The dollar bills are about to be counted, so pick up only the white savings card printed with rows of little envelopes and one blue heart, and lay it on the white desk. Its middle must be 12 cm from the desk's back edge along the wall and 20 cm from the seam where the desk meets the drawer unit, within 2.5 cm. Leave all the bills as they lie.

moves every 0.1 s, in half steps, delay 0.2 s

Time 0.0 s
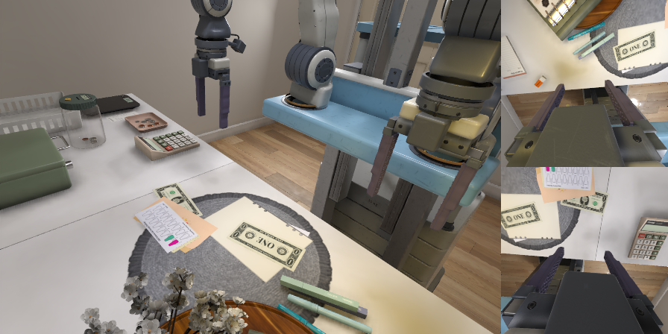C531 R481566412500600500434500575080e530456441 L558560329500600500434500575080e599455374

hold
R500496500 L500496500
R500484500e500484500 L500484500e500484500
R500466500e500466500 L500466500e500466500
R500448500e500450500 L500448500e500450500
R500436500e505444504 L500436500e503444503
R500436500e505444504 L500436500e505444504
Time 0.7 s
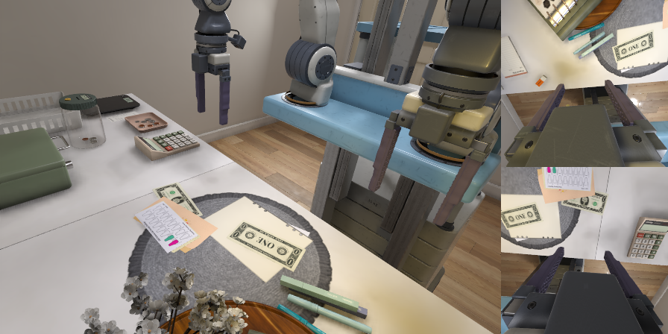C531 R481562412500600500434500575080e531454441 L558557329500600500434500575080e599453374

R500440500e504446501 L500440500e503446503
R500444500e502446501 L500444500e502446501
R500448500e500446500 L500448500e500446500
R500446500e500446500 L500446500e500446500
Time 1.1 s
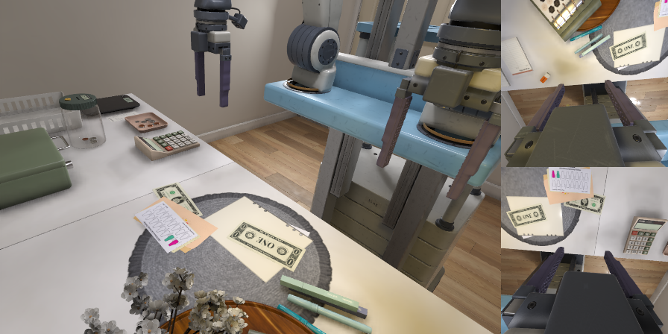C531 R481552412500600500434500575080e531445442 L558546329500600500434500575080e599444374

R500448500e500446500 L500448500e500446500
R500448500e498446499 L500448500e500446500
R500456500e495448496 L500456500e495446496
R500470500e491460495 L500470500e494458493
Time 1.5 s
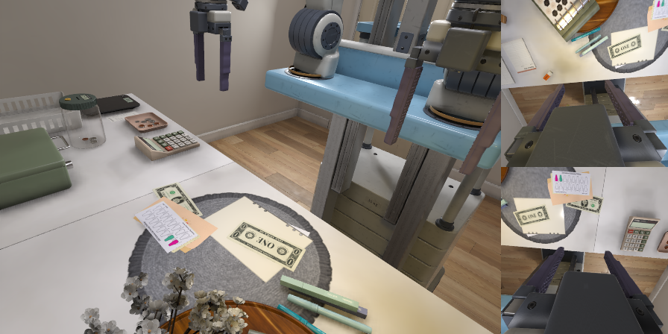C531 R481543412500600500434500575080e531436442 L558537329500600500434500575080e599435374

hold
hold
hold
R503502499498500499496
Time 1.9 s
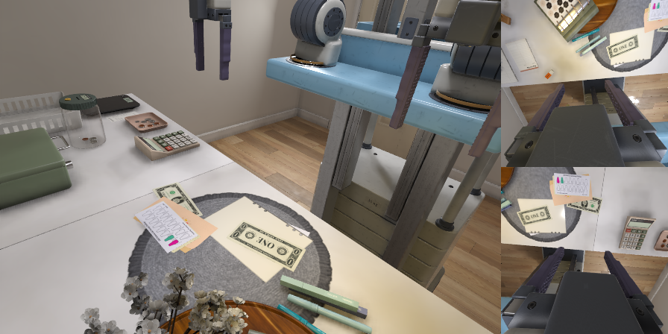C531 R481538412500600500434500575080e530429441 L558533329500600500434500575080e598428374

R518518487494498493500
R538540472488494487493
R563564453483492478500
R580578441476490472494
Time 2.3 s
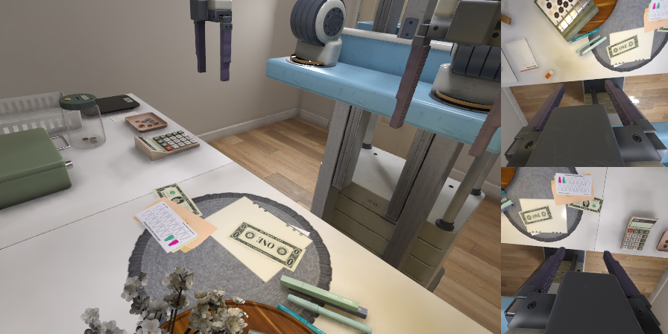C531 R483540411502600498434503575069e530429441 L558533329500600500434500575080e598428374

R590586431473488469500
R595586429472488468494
R598586428473488469500
R599586426473490469494
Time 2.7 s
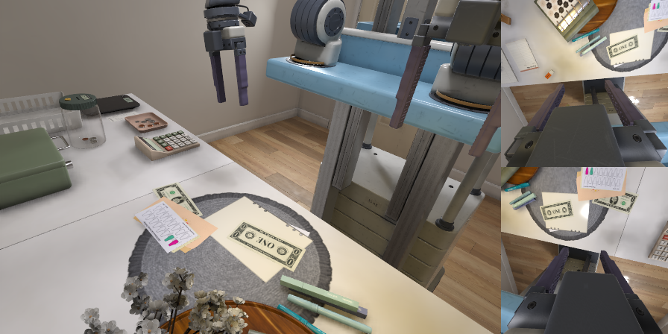C531 R496552401518597486431522569057e522431435 L558533329500600500434500575080e599428374

R598586428473490469500
R598586428472490468493
R595586429470488467500
R595586429470488467493
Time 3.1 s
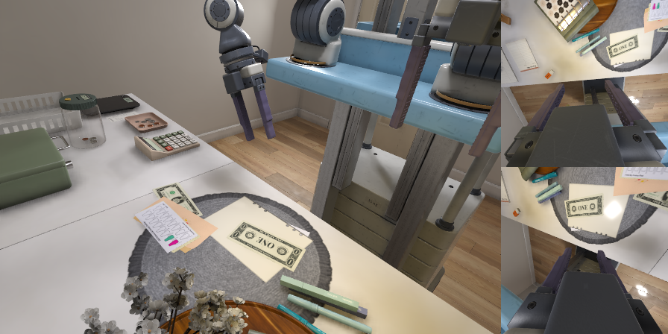C531 R512567389536590475433544560044e509439422 L558533329500600500434500575080e599428374

R590590431468488466500
R587592433468488466493
R581594439466488466500
R572594444468488466500
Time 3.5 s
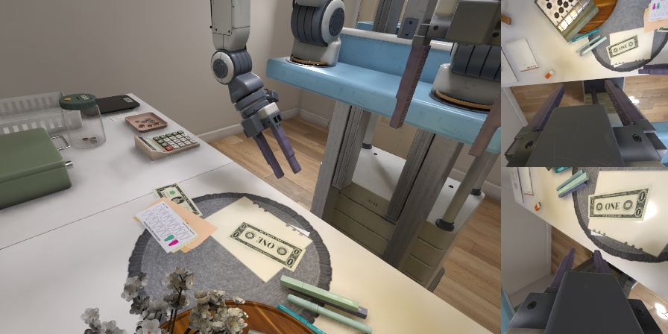C531 R528582378555576464440565547030e497457405 L558533329500600500434500575080e599428374

R557588455475492471500
R541580464482494480500
R526562476
R516546487495500496497
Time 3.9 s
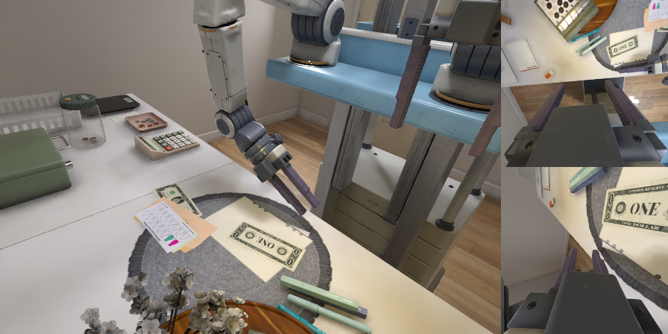C531 R539597369570558458451582531030e490485390 L558533329500600500434500575080e599428374

R507526494498500499497
R503512497
R501504498
hold
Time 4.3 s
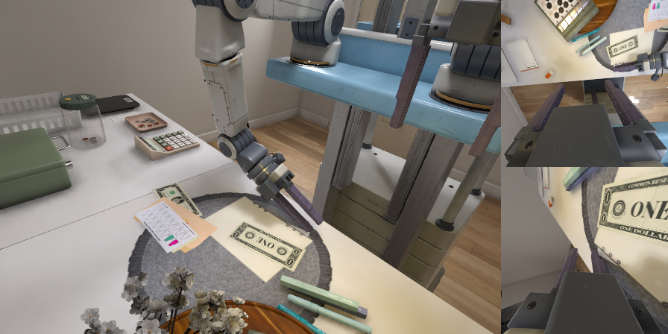C531 R542605366572554456454584528027e490497386 L558533329500600500434500575080e599428374

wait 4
R500500500
R500502500
R500506500
R500508500
R500508500
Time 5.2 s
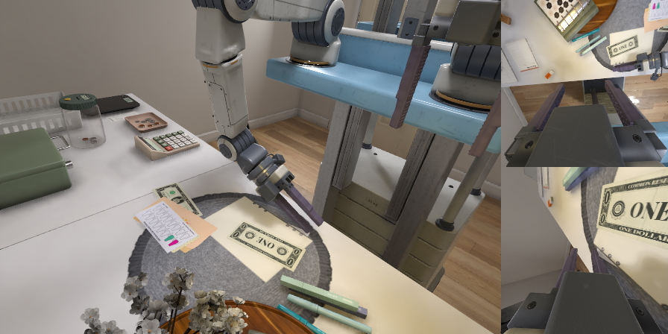C531 R542605366572555457453584528027e490498386 L558533329500600500434500575080e599428374

R500506500
R500508500
R500500500
R500498500500500500503
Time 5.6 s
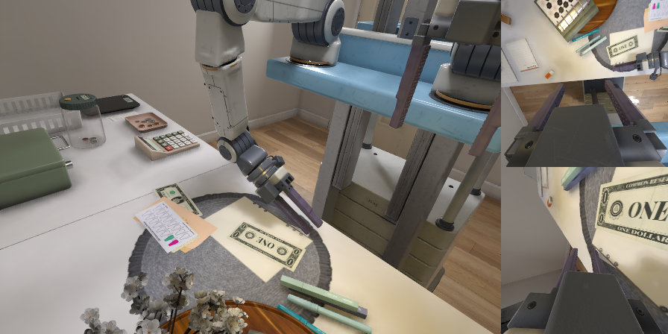C531 R542606366572554456453584528026e490499386 L558533329500600500434500575080e598428374

R500498500500500500503
hold
R500502500
hold
R504502501502502501500
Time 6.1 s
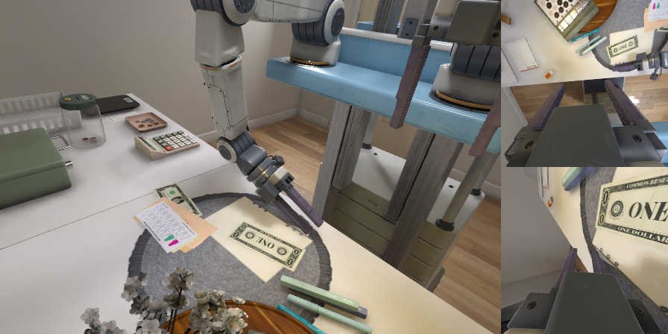C531 R542606366572554456454584528028e489499386 L558533329500600500434500575080e598428374

R510502508502510501500
R518502513500518500500
R528502523500528500500
R534502528500534500500
R539504534502538501500
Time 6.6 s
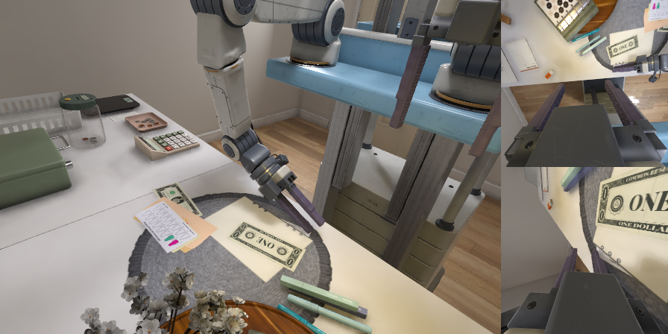C531 R544606367569554452455584531028e490499386 L558533329500600500434500575080e598428374

R539506534500540500500
R539506534500540500500
R535504532500538500500
R530502528502532501500
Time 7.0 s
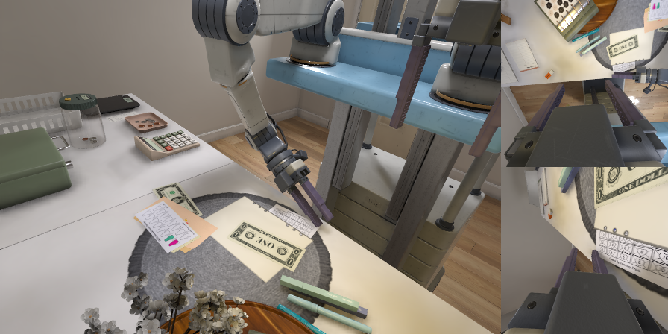C531 R550606372557554438463584539028e491506384 L558533329500600500434500575080e599428374

R521502523502526501500
hold
hold
R501502503
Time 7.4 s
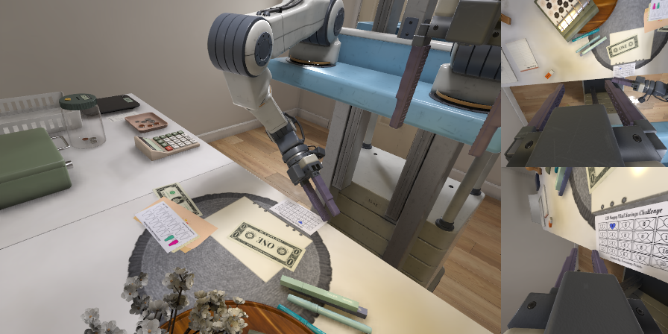C531 R554606377546554429471584545028e497517380 L558533329500600500434500575080e599428374

hold
hold
R501496503
R496490505
R478486519502494501500
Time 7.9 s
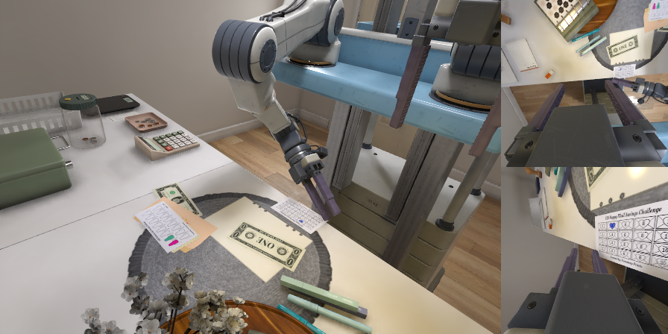C531 R555606377544554428471584546028e499520379 L558533329500600500434500575080e598428374

R457484535500488500500
R439486549500484500500
R434492556500482500500
R433500558500482500500
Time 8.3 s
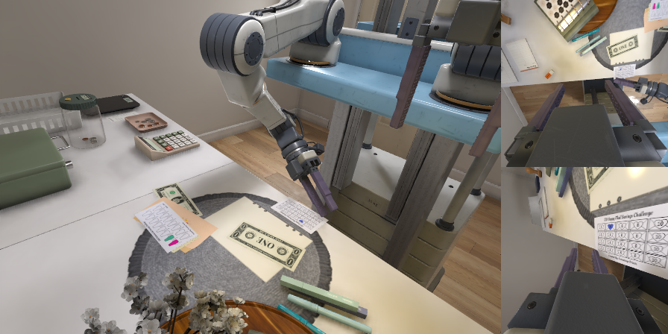C531 R552605379546555430470584546029e490517385 L558533329500600500434500575080e598428374

R433510558502480501500
R442514551502484501500
R455514539502486501500
R474510522
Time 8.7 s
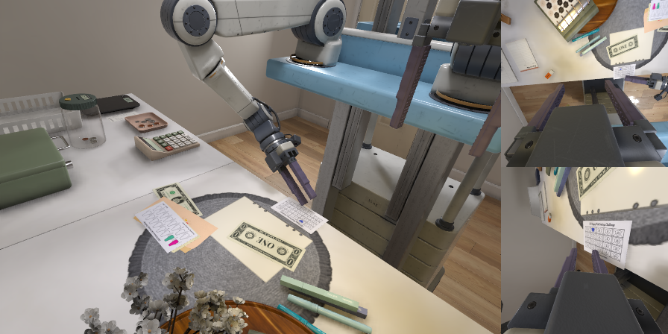C531 R541604389553554434466584542029e469510411 L558533329500600500434500575080e599428374

hold
hold
hold
hold
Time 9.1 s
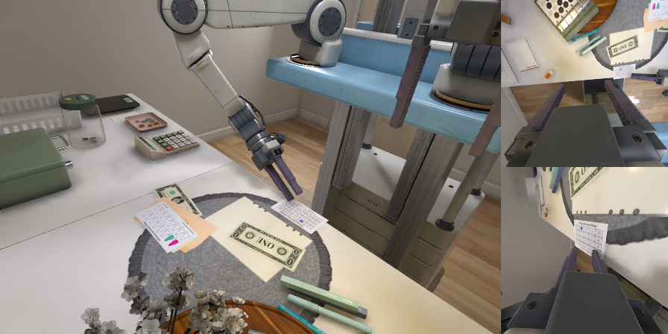C531 R535606394556555438463584541029e465507421 L558533329500600500434500575080e599428374

hold
R500502500
R500506500
R500508500
R500508500
R500500500
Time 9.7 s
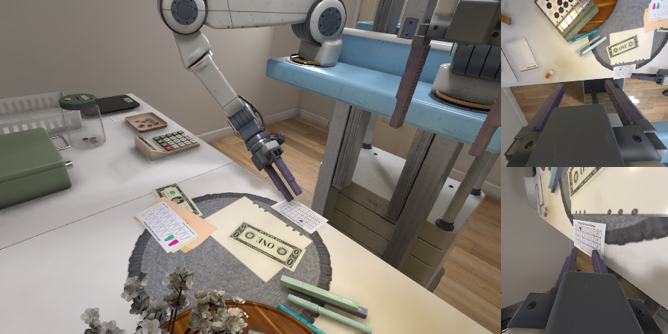C531 R535606394556555438463584541028e465508421 L558533329500600500434500575080e598428374

hold
hold
hold
R500500500
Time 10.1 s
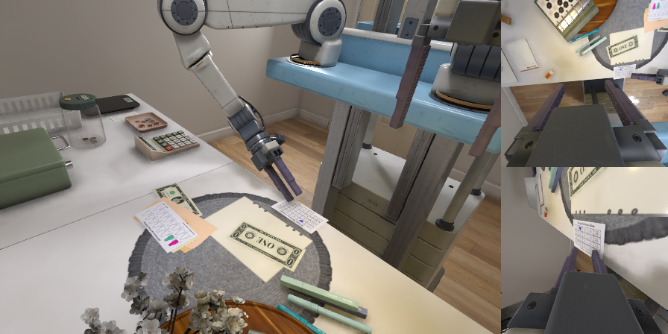C531 R535606394556555438464584541028e465508421 L558533329500600500434500575080e598428374

hold
R502500501500502500500
R503502503500506500500
R508502507500514500500
R511502511500522500500
R515502512500526500500
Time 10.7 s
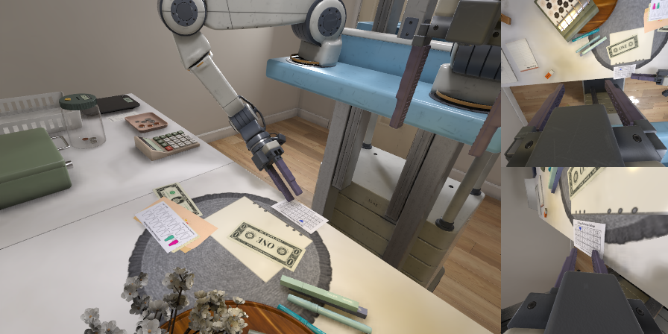C531 R535606394555555437464584541028e464508421 L558533329500600500434500575080e599428374

R513502511500524500500
R512502509502518501500
R507502505502512501500
hold
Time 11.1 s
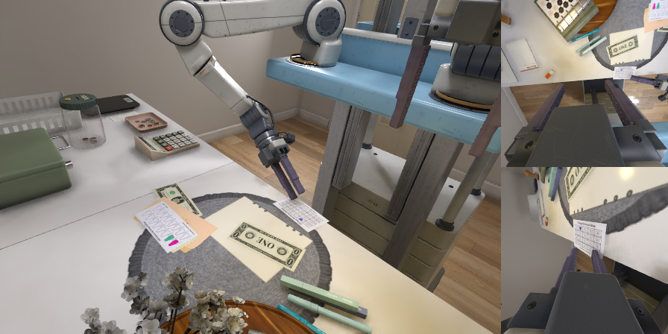C531 R537606396546554430470584545028e462514429 L558533329500600500434500575080e599428374

hold
hold
R500496500
R499492504498500499500
R494490521495502496500
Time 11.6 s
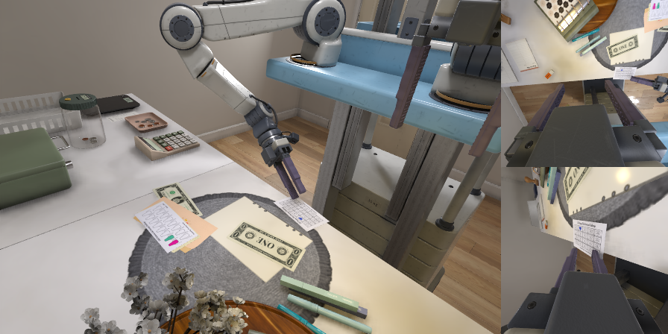C531 R538606396544555429471584547028e462517431 L558533329500600500434500575080e599428374

R489492541488504493500
R485498556485506490500
R484508558481506488500
R487526544477506487500
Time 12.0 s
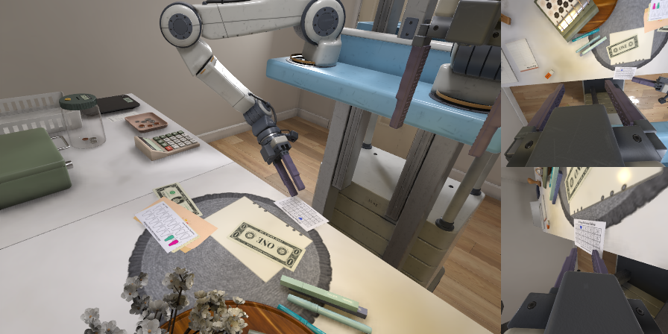C531 R537605399544552427473585545029e460517441 L558533329500600500434500575080e598428374

R493542525475506486500
R507542494478506490500
R518530470486504492500
R524514458
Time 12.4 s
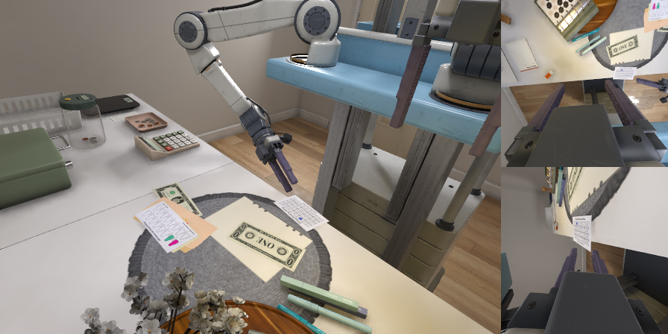C531 R535608407544539419481592535029e464525470 L558533329500600500434500575080e599428374

R521506461498500499493
R514494473
R507486488500500500481
R501480496
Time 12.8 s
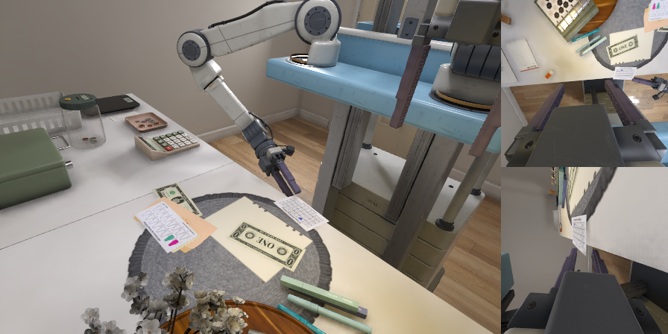C531 R538612401544532416485595529027e465534463 L557533329500600500434500575080e599428374

R500478500500500500495
R500478500500500500493
R500480500
R499476497
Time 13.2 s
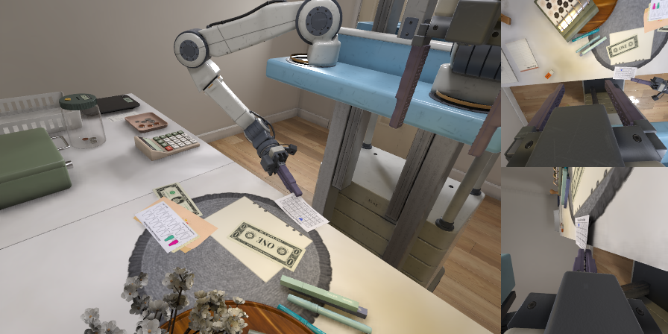C531 R539609400544533416485595529002e464533460 L558533329500600500434500575080e598428374

R497470497
R495454496
R493438495
R487422489
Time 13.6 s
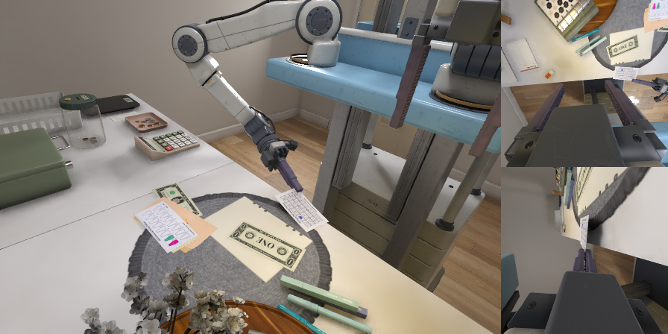C531 R538606399544533416485595529002e463529459 L558533329500600500434500575080e599428374

R484420485
R486440486
hold
hold
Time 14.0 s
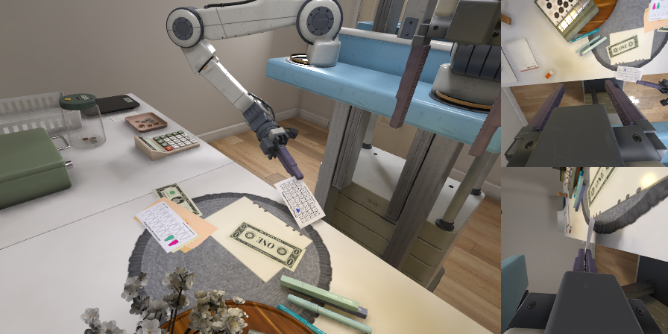C531 R537594398544533416485594529002e460518455 L558533329500600500434500575080e599428374

hold
hold
R480486486
R457472471
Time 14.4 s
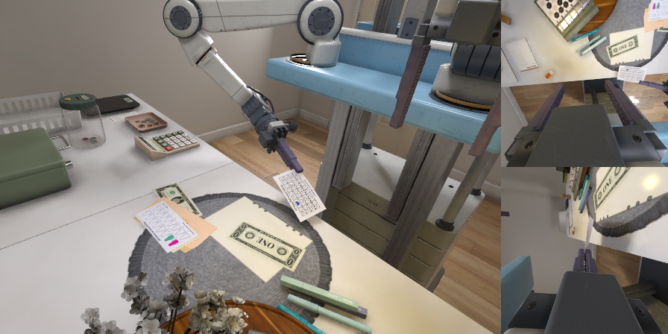C531 R536590397544533416485595529002e460514453 L558533329500600500434500575080e598428374

R427458451500502500500
R408452437500506500500
R392458425500512500500
R386470418502518501500
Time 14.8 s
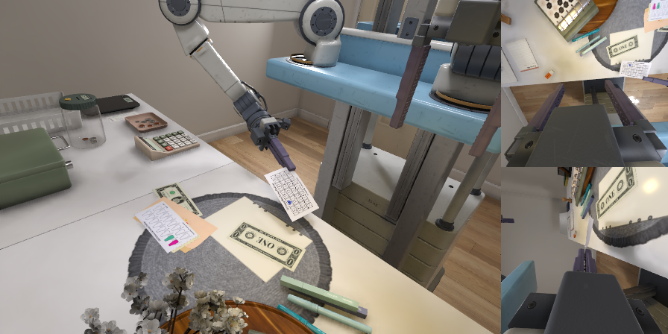C531 R528586392544533416485594529002e460506444 L558533329500600500434500575080e599428374

R378488415502524501500
R375498417502530501500
R373504418504532501500
R373506418504532501500
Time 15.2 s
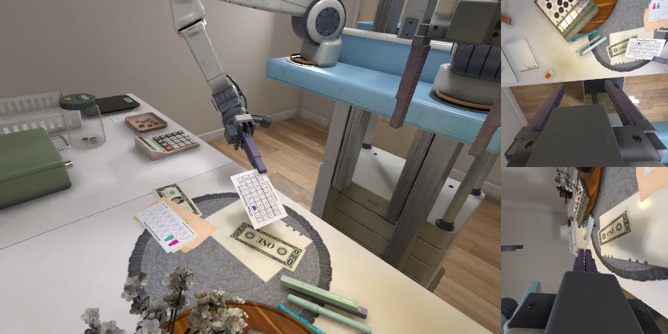C531 R509581379536534413488594532002e464490430 L558533329500600500434500575080e599428374

R373506418506532502500
R373508418504532501500
R375508418504534501500
R374508420504534501500
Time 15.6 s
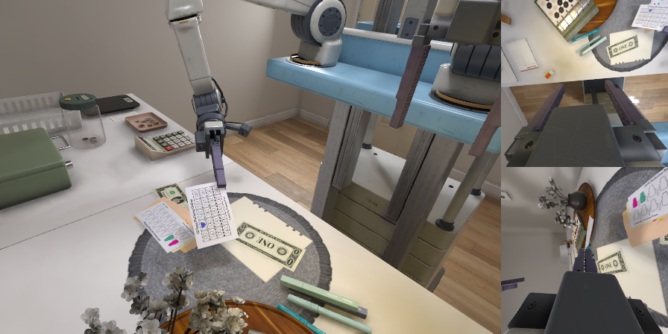C531 R488582364520536409493593536002e468486421 L558533329500600500434500575080e599428374

R374508420506532502500
R374510420506532502500
R376522421506528502500
R381538425504526500500
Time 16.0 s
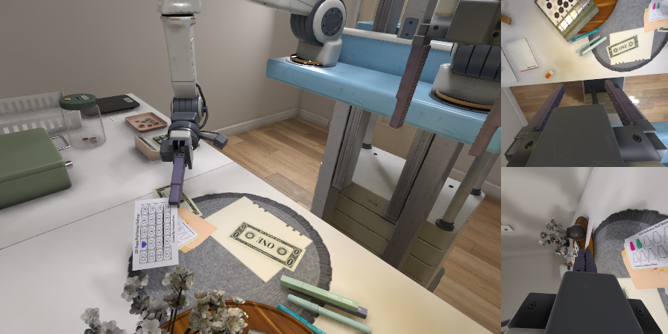C531 R468583351503538408499592538002e472486414 L558533329500600500434500575080e599428374

R391562431504518500500
R401580439502512501500
R420586451502506501500
R436582461
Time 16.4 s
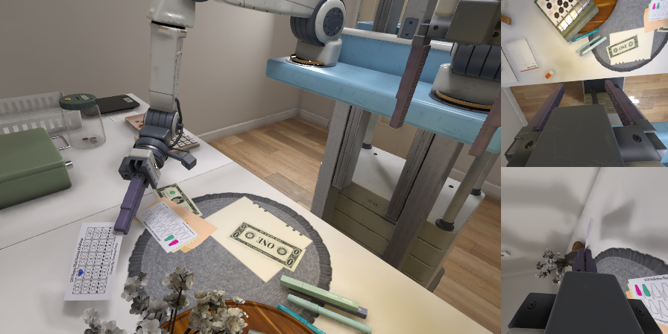C531 R448589338492540409504592540002e473492408 L558533329500600500434500575080e599428374

R451566471
R463552480
R478534490
hold
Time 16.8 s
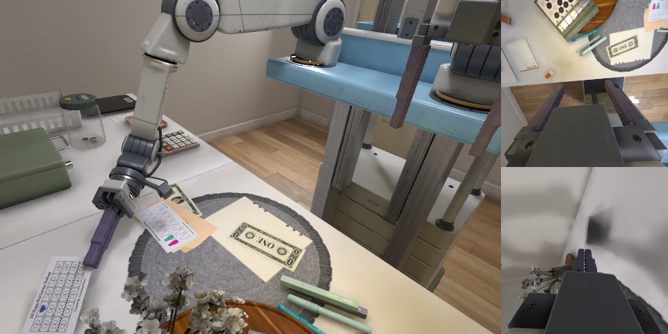C531 R438601330490540409505592540002e472509406 L558533329500600500434500575080e599428374

hold
hold
hold
R500500500500500500522
hold
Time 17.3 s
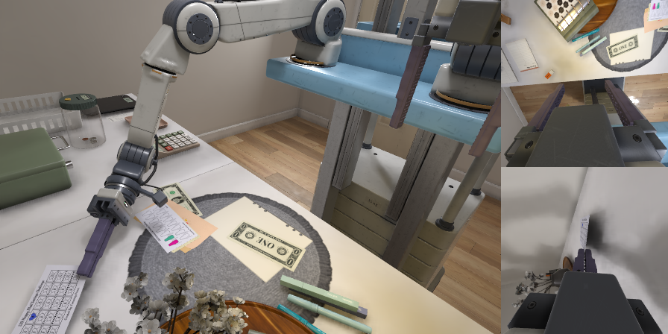C531 R436604329490540409505591540002e472514405 L558533329500600500434500575080e599428374

hold
hold
R499500497509500499511
R498500495525500497500
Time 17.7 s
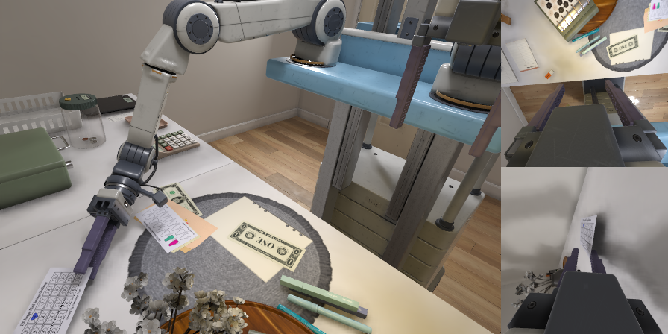C531 R436604329490540409505591540024e472514405 L558533329500600500434500575080e598428374

R500498489538500495510
R501498487547500494500
R501500487549500495510
R498498489551500496500
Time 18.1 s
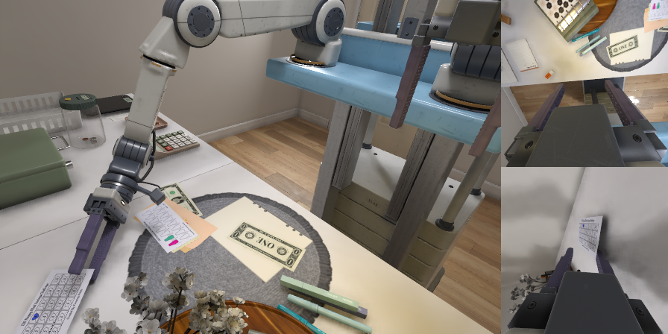C531 R436604329490550414506587550045e473509404 L558533329500600500434500575080e599428374

R497504490549500495508
R497502490546500496500
R497506492543502495507
R496506494542502497500
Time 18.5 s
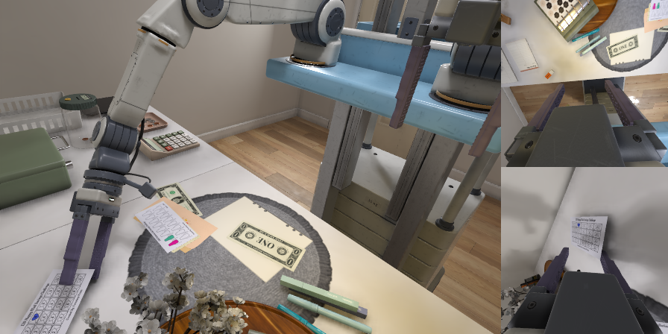C531 R436604327493573432508569572062e477501398 L558533329500600500434500575080e599428374

R498508499543500495503
R499512504546500496500
R498514510547500494500
R498512516537502497500
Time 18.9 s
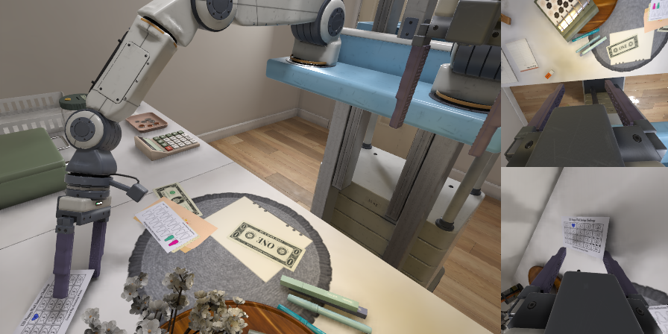C531 R436606325495587451510549587072e481503394 L558533329500600500434500575080e599428374

R498506523523504500508
R502484529
R504460534
R505430543500500500500
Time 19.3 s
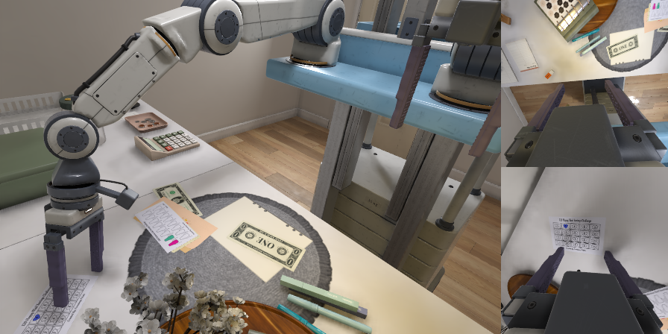C531 R436608327497596471511529595080e483511391 L558533329500600500434500575080e599428374

R506410552
R506404552
R506412547
R503438531
